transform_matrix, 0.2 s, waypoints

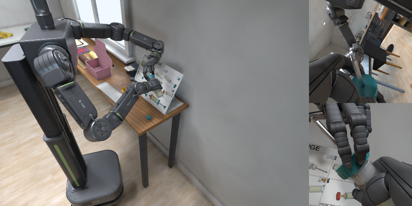R 536 -44 1095, 32 57 -76, 90 7 44, 0, tips 13 30 102, 17 47 103, 4 35 98, -11 41 100, -23 54 91. L 506 -25 1152, -7 -54 -84, 78 50 -38, 45, tips 13 -8 105, 20 -64 105, 5 -66 105, -8 -36 47, -18 -35 42. Base. Camera 283 -918 1725, 21 74 -64, 96 -27 0
right matrix: -0.305 0.896 0.323 0.536 0.819 0.073 0.569 -0.044 0.486 0.438 -0.757 1.095; gripper: 0.000; thumb: 0.013 0.030 0.102; index: 0.017 0.047 0.103; middle: 0.004 0.035 0.098; ring: -0.011 0.041 0.100; little: -0.023 0.054 0.091
left matrix: -0.621 0.781 -0.066 0.506 0.681 0.496 -0.539 -0.025 -0.388 -0.380 -0.839 1.152; gripper: 0.045; thumb: 0.013 -0.008 0.105; index: 0.020 -0.064 0.105; middle: 0.005 -0.066 0.105; ring: -0.008 -0.036 0.047; little: -0.018 -0.035 0.042
base: 0.000 0.000 0.000

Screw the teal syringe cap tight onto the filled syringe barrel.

right matrix: -0.303 0.896 0.323 0.536 0.823 0.076 0.562 -0.043 0.480 0.437 -0.761 1.095; thumb: 0.013 0.051 0.094; index: 0.017 0.037 0.100; middle: 0.004 0.034 0.098; ring: -0.010 0.039 0.099; little: -0.023 0.053 0.091
left matrix: 0.220 0.883 0.414 0.505 0.925 -0.054 -0.376 -0.025 -0.310 0.466 -0.829 1.152; gripper: 0.030; thumb: 0.015 -0.037 0.099; index: 0.019 -0.051 0.102; middle: 0.006 -0.052 0.101; ring: -0.008 -0.035 0.047
